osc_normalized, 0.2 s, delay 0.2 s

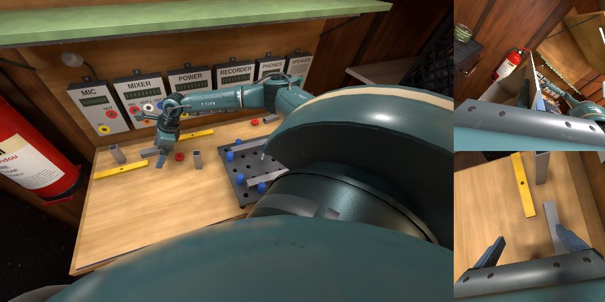R 546 -211 66, 24 41 -88, 86 -51 0, 104. L 293 539 409, 70 -71 -1, -62 -62 48, 3. Base. Head -49 48. Camera 81 -59 550, 44 -50 -74, -75 -66 0

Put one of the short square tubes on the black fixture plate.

[0.128, -0.046, -0.013, -0.250, 0.150, 0.000, -0.16, 0.000, 0.002, -0.003, 0.000, 0.000, 0.000, 0.99, 0.000, 0.000, 0.000, 0.000, 0.000]
